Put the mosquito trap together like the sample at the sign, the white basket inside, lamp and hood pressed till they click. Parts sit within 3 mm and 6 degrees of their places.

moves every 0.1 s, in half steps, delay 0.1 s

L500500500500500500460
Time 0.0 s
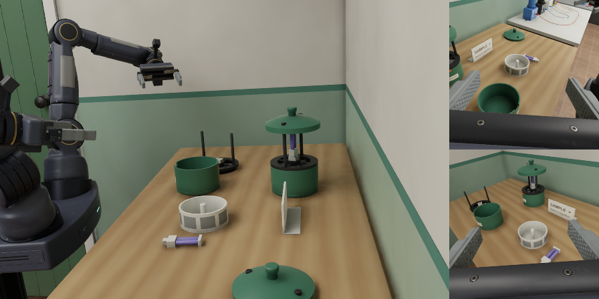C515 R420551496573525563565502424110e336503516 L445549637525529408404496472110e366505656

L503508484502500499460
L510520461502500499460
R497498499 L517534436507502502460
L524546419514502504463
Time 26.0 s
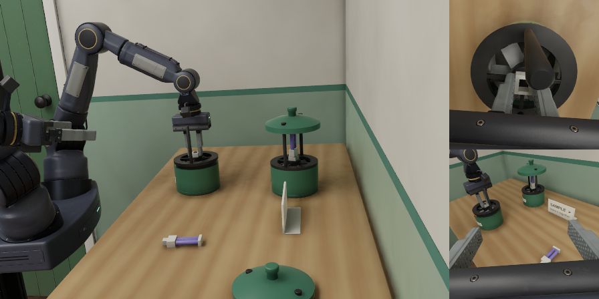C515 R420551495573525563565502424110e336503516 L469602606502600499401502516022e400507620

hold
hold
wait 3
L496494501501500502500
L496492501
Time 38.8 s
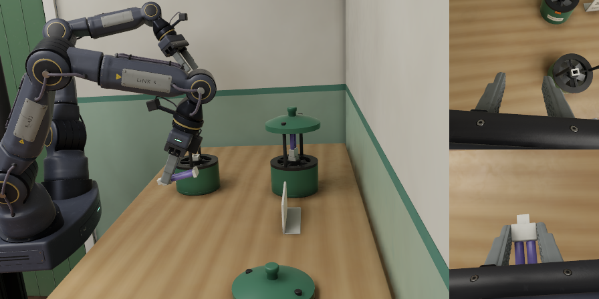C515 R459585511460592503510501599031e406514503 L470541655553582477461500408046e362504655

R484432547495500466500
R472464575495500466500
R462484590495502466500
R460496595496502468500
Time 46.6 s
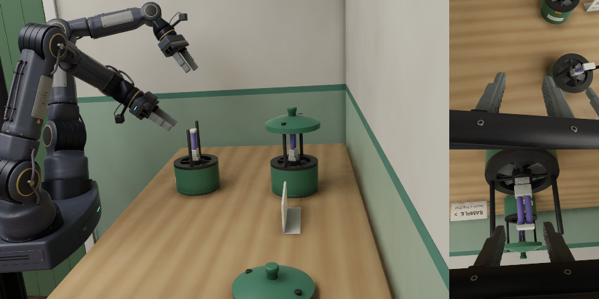C515 R454578608578562486517501599048e387506550 L470541655553582477461499408046e362504655

R517484450506504498500
R526478426515510499500
R529476415521516499500
R528478419527522498500
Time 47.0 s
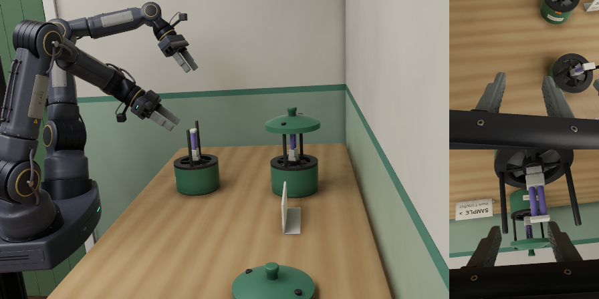C515 R458575599577562487520495598066e386504542 L470541655553582477461499408046e362504655

R524480431528524497500
R520482439527524498500
R520482439529524499500
R520482439529524499500
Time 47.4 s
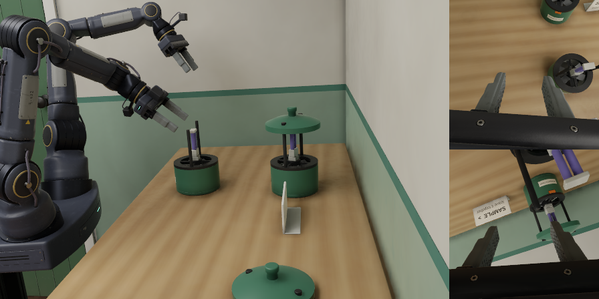C515 R464571584576564486536476590066e384502530 L470541655553582477461499408046e362504655

R520482439528526497500
R520482439528526497500
R520482439527524498500
R521482441527524498500
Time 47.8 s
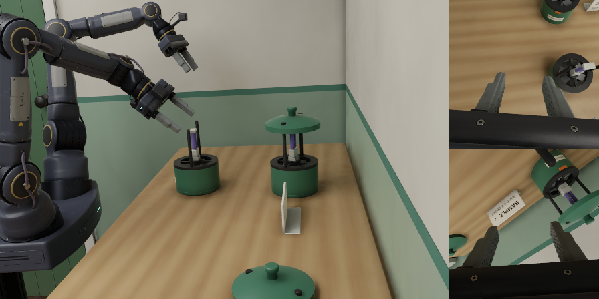C515 R469567571574565486552457574066e381501520 L470541655553582477461499408046e362504655

R521482441528526497500
R520482439528526497500
R520482439527526498500
R520482439527526498500
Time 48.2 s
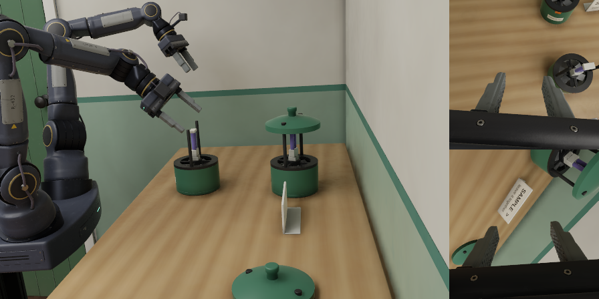C515 R474564558573567486563443552066e378501513 L470541655553582477461499408046e362504655

R521484441527526498500
R520484439528526497500
R519486443527526498500
R521490441527526498500
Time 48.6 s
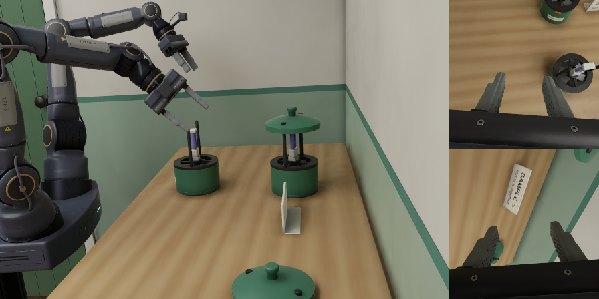C515 R479561545571569486570433526066e375501508 L470541655553582477461500408046e362504655

R521494441527526498500
R519500441527528498500
R519504443527526498500
R518510446526526496500
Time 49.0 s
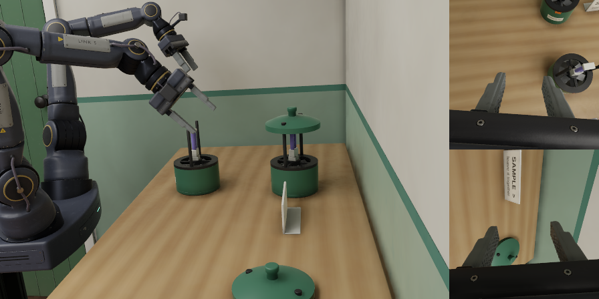C515 R484560532569571486571430497066e375502505 L470541655553582477461500408046e362504655

R517514444524528496500
R518520446525526498500
R518526446527526498500
R518530446527528498500
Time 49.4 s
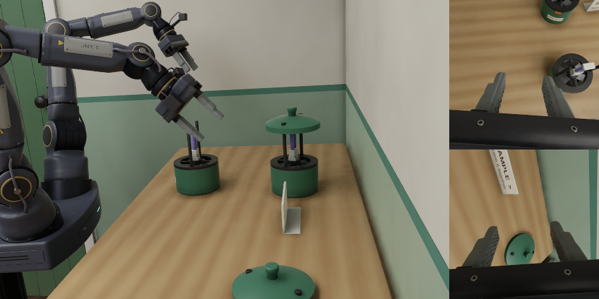C515 R488563520568572486567432470066e376502504 L470541655553582477461500408046e362504655

R517530448525528498500
R517532448524528496500
R517532448524528496500
R518532446525528498500
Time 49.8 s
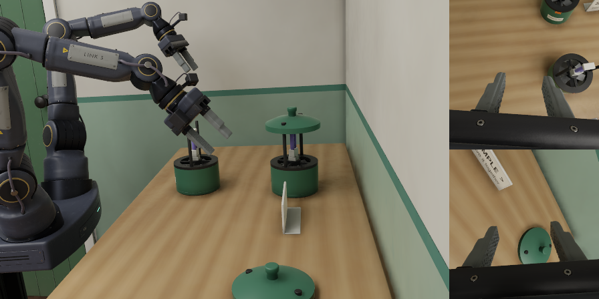C515 R492570509566574486556439444066e380503505 L470541655553582477461500408046e362504655

R518532446525528498500
R516534446524528496500
R518532446524530496500
R519530448524528496500
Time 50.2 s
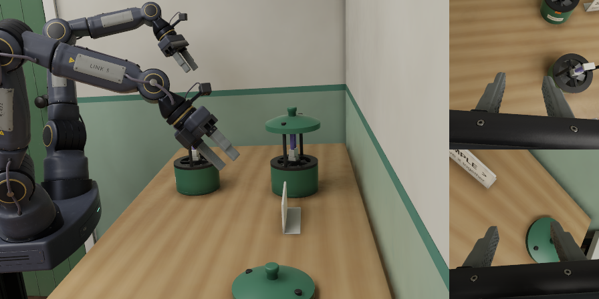C515 R497578497564575486541451423066e386505504 L470541655553582477461500408046e362504655

R517532448524528496500
R517532448524528496500
R517532448523528499500
R518534446523530499500e541518495
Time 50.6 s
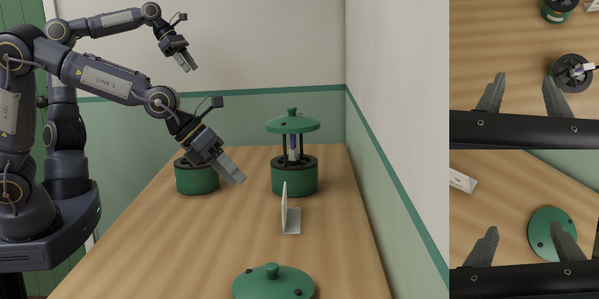C515 R501585486563577486522466409066e393508502 L470541655553582477461500408046e362504655

R519532448522530497500e542520501
R517530448522530497500e541522503
R517534444522530497500e542526495
R521536441522528497500e542532482
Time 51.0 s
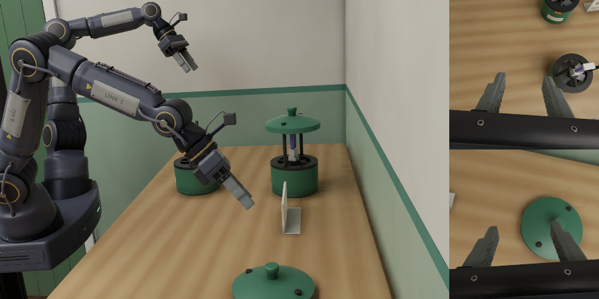C515 R505593474560579486499483401066e402512502 L470541655553582477461500408046e362504655

R524542431522528497500
R525546429516522497500
R524542431510514497500
R517530448
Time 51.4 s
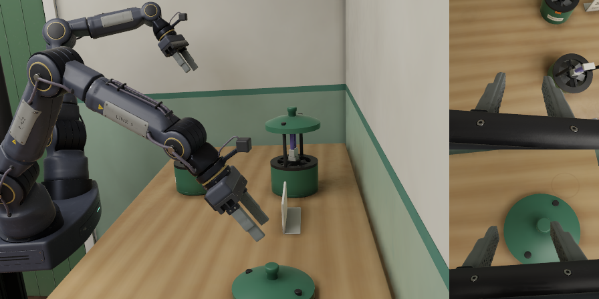C515 R511602460559580486480498402066e412521496 L470541655553582477461500408046e362504655

R510520465502502499500
R504506486
hold
hold
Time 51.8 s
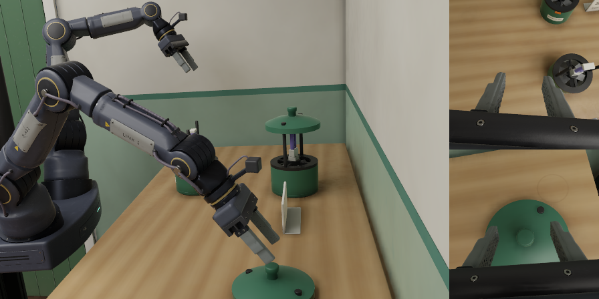C515 R514607452559580486477501403066e416527491 L470541655553582477461500408046e362504655

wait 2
R499498503
hold
R499498503
hold
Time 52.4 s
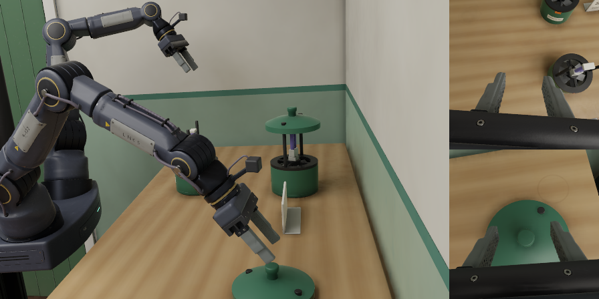C515 R514607452559580486477500403066e416527492 L470541655553582477461500408046e362504655

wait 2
R498518501
R500536500
R499540498
R499534498
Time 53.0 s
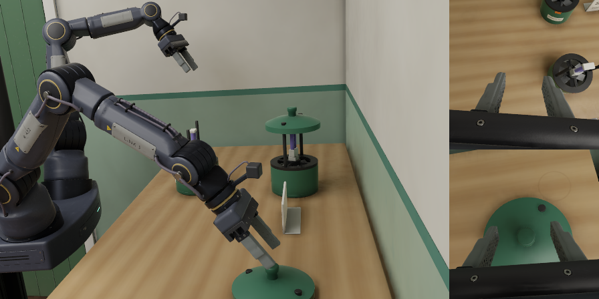C515 R514611452559580486477500403066e417528491 L470541655553582477461500408046e362504655

R498530501
R498526501
R498516501
hold
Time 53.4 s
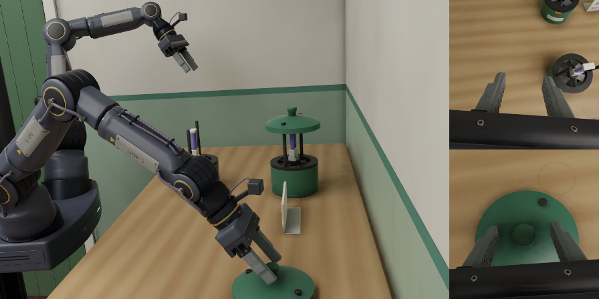C515 R514618452559580486477500403066e419531490 L470541655553582477461500408046e362504655

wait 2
R498496501500500500460
R498498501500500500460
R498498501500500500460
hold
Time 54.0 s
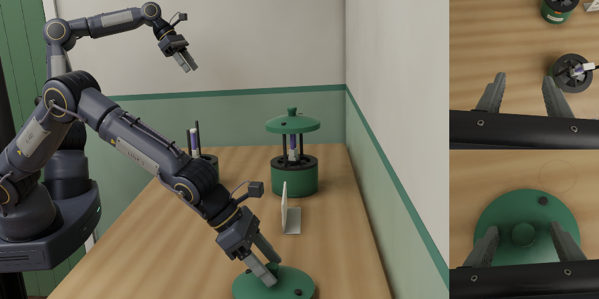C515 R514619452559580486477500403066e419532489 L470541655553582477461500408046e362504655

R498498501500500500460
R500498500500500500460
hold
R498498501
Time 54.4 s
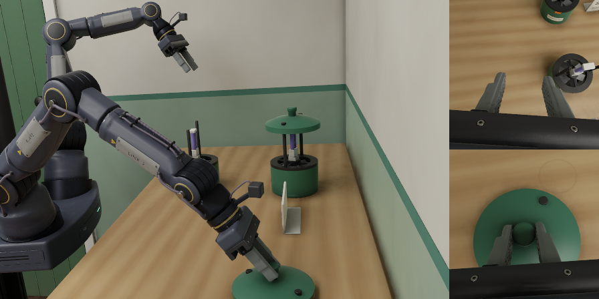C515 R514619452559580486477500403027e419532489 L470541655553582477461500408046e362504655

hold
hold
R498484501
R498458501
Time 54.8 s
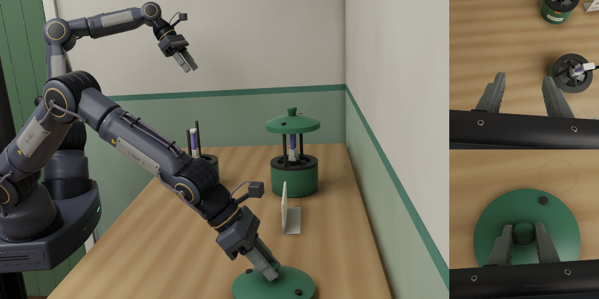C515 R514619452559580486477500403027e419532490 L470541655553582477461500408046e362504655

R490434516497496499500
R478428541498488501500
R467434566500478500500
R461452580500470500500e441456494
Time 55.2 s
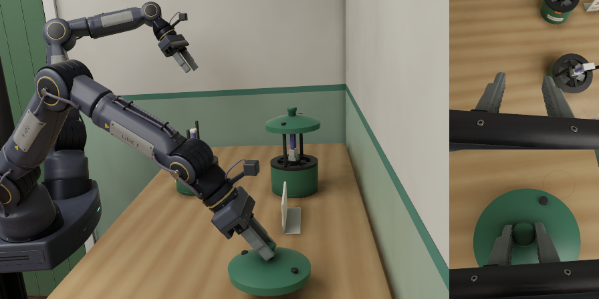C515 R512607456559580488481500402027e414525493 L470541655553582477461500408046e362504655

R458466585500464500500e441466488
R460472583500460500500e450474489
R460472583502460499500
R459472581503460501500
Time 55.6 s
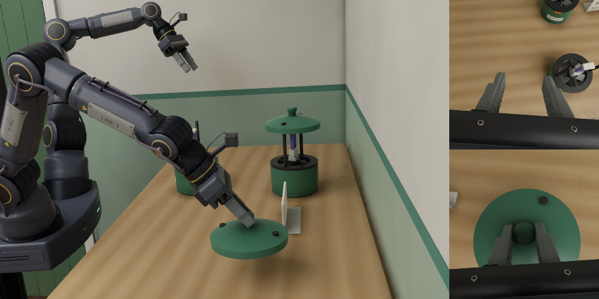C515 R504599474561579503506499400027e401516491 L470541655553582477461500408046e362504655

R459472579501460502500
R460472578500462500500
R459472581500462500500
R457472579500460500500
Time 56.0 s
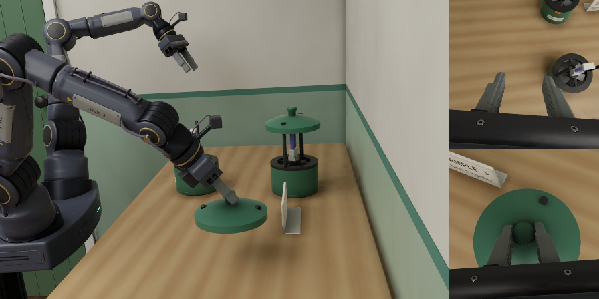C515 R495593491557580521535500406027e392512491 L470541655553582477461500408046e362504655

R459472579500460500500
R459472579502462499500
R457472581503460501500
R456470578501462502500
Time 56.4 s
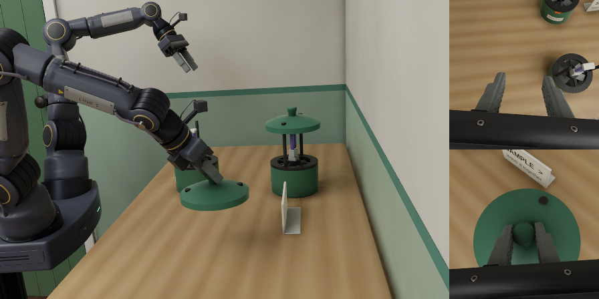C515 R486587509548580536561499421027e386509491 L470541655553582477461500408046e362504655

R456470578500462500500
R454470578500460500500
R455474576500460500500
R456472578500460500500
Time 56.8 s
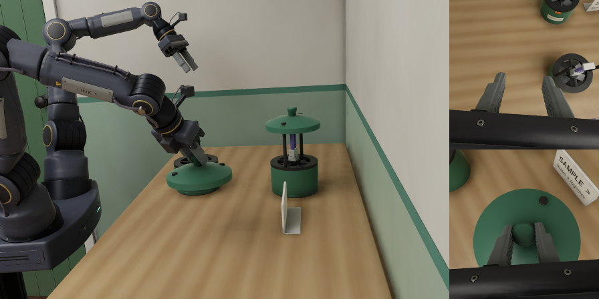C515 R477581525535580549581500441027e383507493 L470541655553582477461500408046e362504655

R456472578500462500500
R453470576500462500500
R453470576502460499500
R455472574502462499500
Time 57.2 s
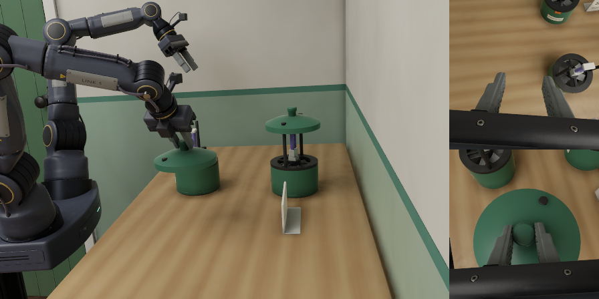C515 R467575543520580557595500468027e382507494 L470541655553582477461500408046e362504655

R457474573501462502500
R455472574500462500500
R454472572500462500500
R454472572500462500500
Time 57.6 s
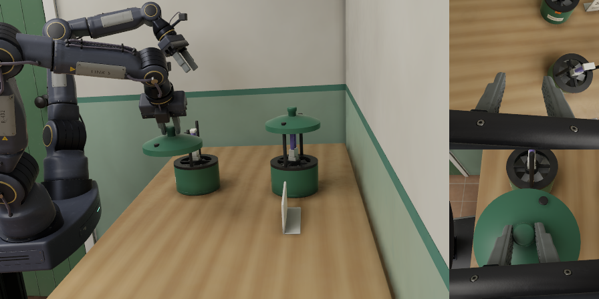C515 R458570559502580560600500497027e385507496 L470541655553582477461500408046e362504655

R452470577501460502500e533508512
R450470579501462502500e537508515
R450468579502468499500
R454468578502478499500
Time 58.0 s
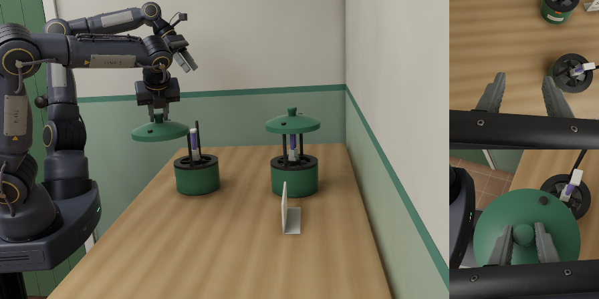C515 R448564575484580558597501526027e391508500 L470541655553582477461500408046e362504655

R459472568500486500500
R472482549500494500500
R483488526
R492494509
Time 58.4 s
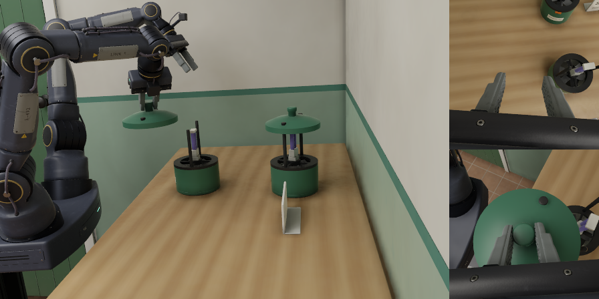C515 R440558590478580556593500537027e394508505 L470541655553582477461500408046e362504655

hold
hold
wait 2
R499500496
hold
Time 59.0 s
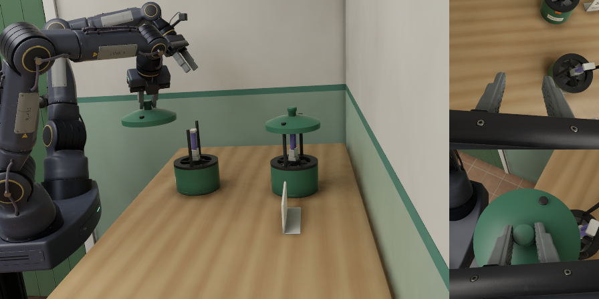C515 R439558591478580556593500537027e394507505 L470541655553582477461500408046e362504655

hold
hold
R518500511
R541500522
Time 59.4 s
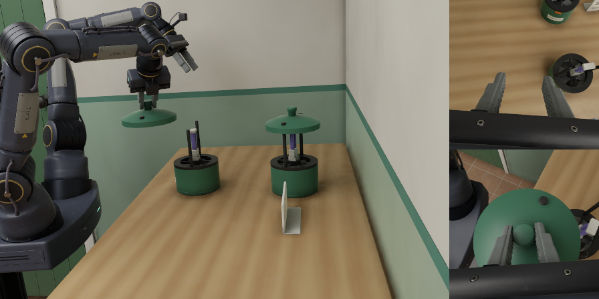C515 R440558591478580556593500537027e394507505 L470541655553582477461500408046e362504655

R559504533
R567504537
R569504538
R567502537502500499500
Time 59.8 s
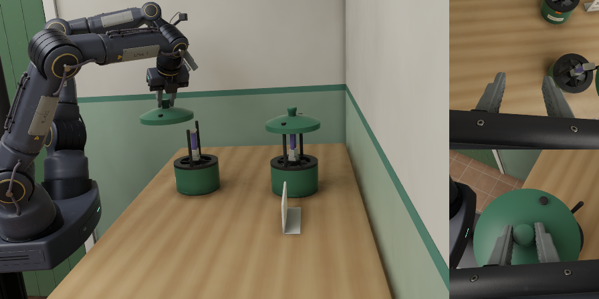C515 R453559599477580556593501537027e406512513 L470541655553582477461500408046e362504655

R564502536
R556506530
R538514521
R521522512
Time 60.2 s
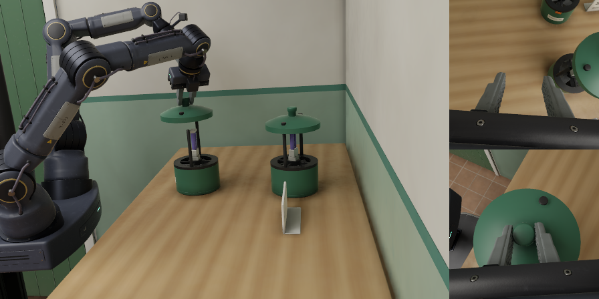C515 R467560606477580556593501537027e418520523 L470541655553582477461500408046e362504655

R508524504
R500522500
R497512499
R497502497
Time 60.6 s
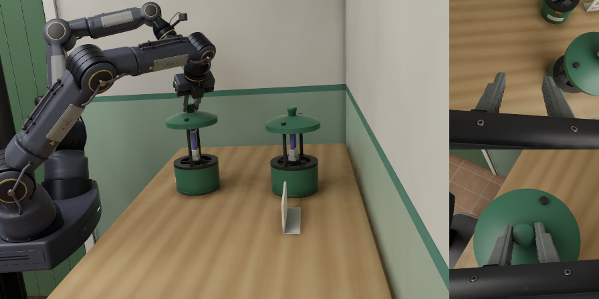C515 R469566607477580556593500537027e421522525 L470541655553582477461500408046e362504655

hold
hold
hold
R499502498
R499506498
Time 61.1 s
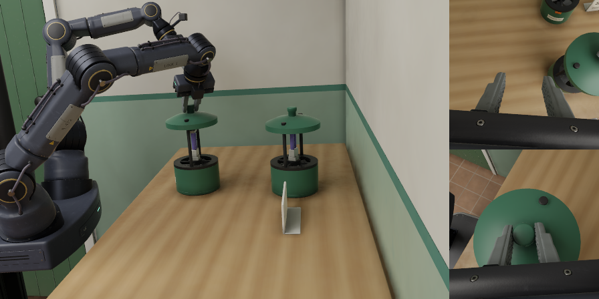C515 R468566607478580556593500537027e420522525 L470541655553582477461499408046e362504655

R499510498
R497508499
R497508499
R497508499
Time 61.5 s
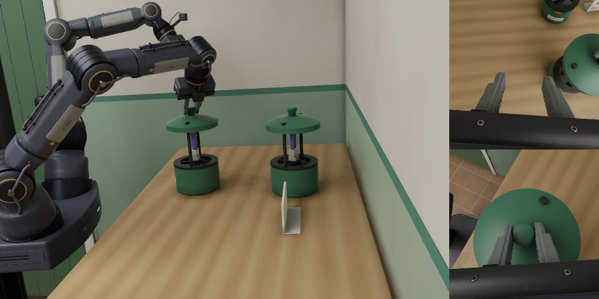C515 R469568607477579556593500537027e421523525 L470541655553582477461500408046e362504655

R497508499
R497508497
R497508497
R499512496
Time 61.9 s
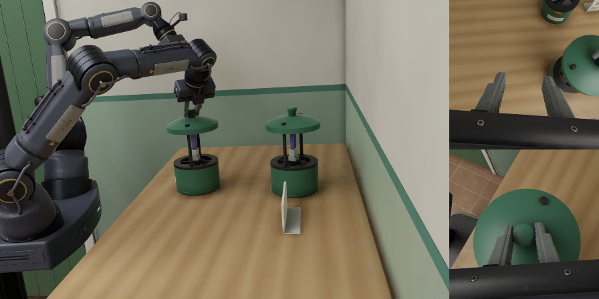C515 R469570607477579557593500537027e421523525 L470541655553582477461500408046e362504655

R499516498500500500500
R497520497
R497526497
R499530498
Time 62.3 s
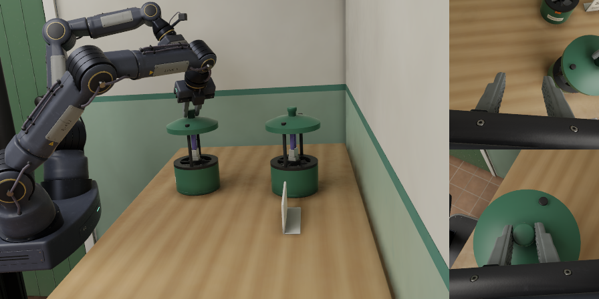C515 R469570607478578558593499537027e421523524 L470541655553582477461500408046e362504655

R497532497
R499498498498500501500
R497498497
hold
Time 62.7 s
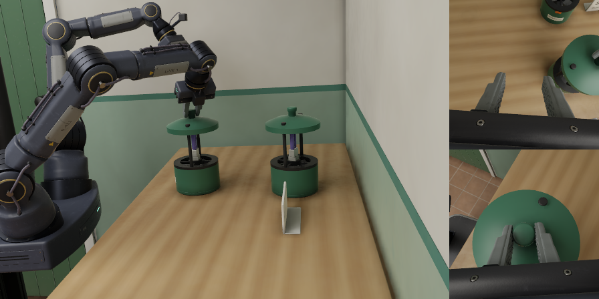C515 R469570607478578558593499537027e421523524 L470541655553582477461499408046e362504655

R495500497
R497498497498500501500
hold
R497500497496500501540
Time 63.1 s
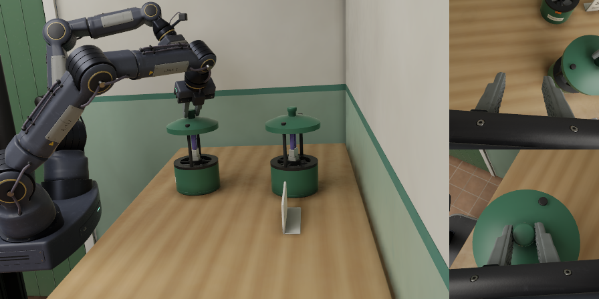C515 R469570607478579558593499536027e421523524 L470541655553582477461500408046e362504655

R497500497496500501540
R497500497498500501540
R497500497499500503540
R497498499499500503540
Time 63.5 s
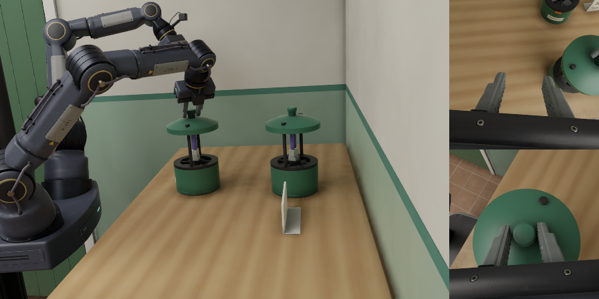C515 R469570607478579557593500536041e421522524 L470541655553582477461500408046e362504655

R497498499500500500532
hold
hold
R497492497
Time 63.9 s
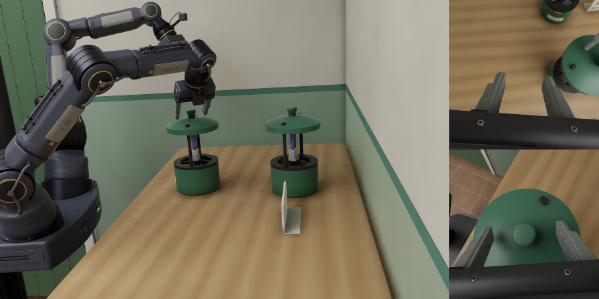C515 R469570607478579557593500536080e421523524 L470541655553582477461500408046e362504655

R500474494
R505456482
R515454455
R524458431
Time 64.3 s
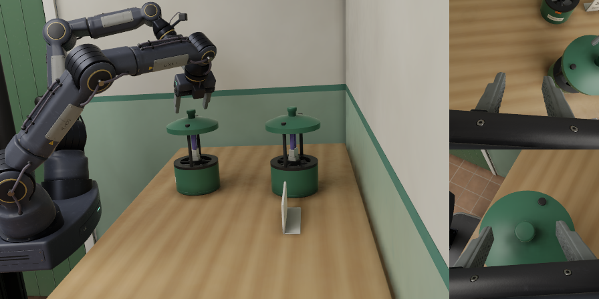C515 R470564605478579557593500536080e420522524 L470541655553582477461499408046e362504655

R528462419
R528468419
R528470419
R526472424
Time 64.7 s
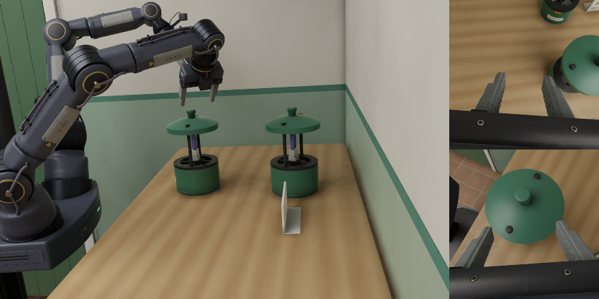C515 R476556588478579557593500536080e420522519 L470541655553582477461500408046e362504655

R520478439
R513484458
R505490477
hold
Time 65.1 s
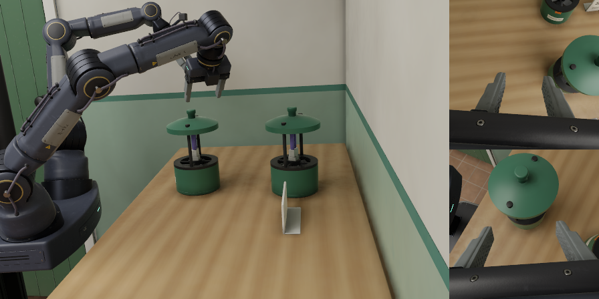C515 R481552576478579557593500536080e422524517 L470541655553582477461500408046e362504655

hold
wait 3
R498498501
hold
hold
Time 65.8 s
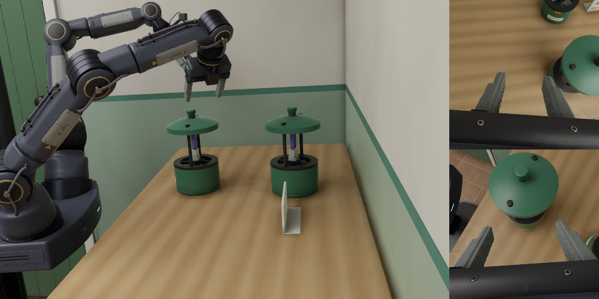C515 R481552576478579557593500536080e422525517 L470541655553582477461500408046e362504655

hold
hold
hold
hold
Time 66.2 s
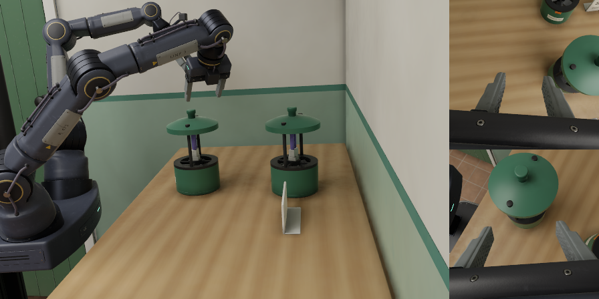C515 R481552576478579557593500536080e422525517 L470541655553582477461500408046e362504655

hold
hold
hold
hold
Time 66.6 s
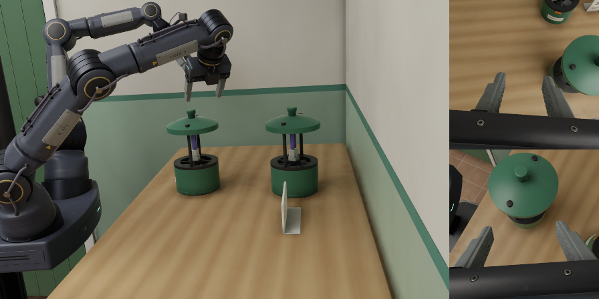C515 R481552576478579557593500536080e422525517 L470541655553582477461500408046e362504655

done
